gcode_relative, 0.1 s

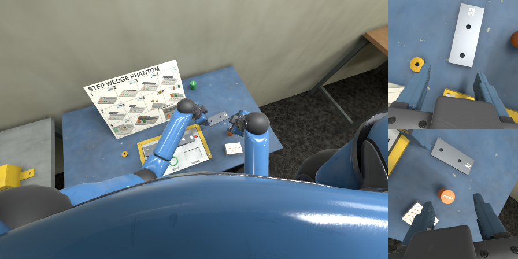R 389 -224 165, 45 1 -89, 76 -53 37, 61. L 485 -107 72, 24 -40 -89, -93 -36 -8, 68. Base. Head -7 66. Camera 89 -7 821, 41 -5 -91, -12 -99 0

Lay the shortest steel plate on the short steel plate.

T1 G91 G1 X0.8 Y-13.0 Z1.6 A-0.5 B-0.5 C-1.9 S60.9
T2 G91 G1 X4.8 Y-20.0 Z-4.9 A-1.5 B0.8 C-0.7 S67.8
